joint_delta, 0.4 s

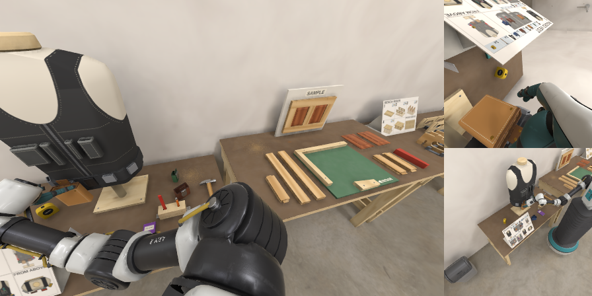R joints 48 -10 63 -29 -64 -47, 698 -235 318, 27 -72 -64, 84 50 -21, 96, tips 16 -12 123, 24 106 124, 6 107 126, -10 40 66, -21 39 59. Torso joints 408. Base. Head -75 39. Camera 19 -85 802, 19 -75 -63, -97 -26 1

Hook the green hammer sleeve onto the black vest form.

R422501621548483498477t500517502i500483501m500486500r500500500l500500500 B500500500
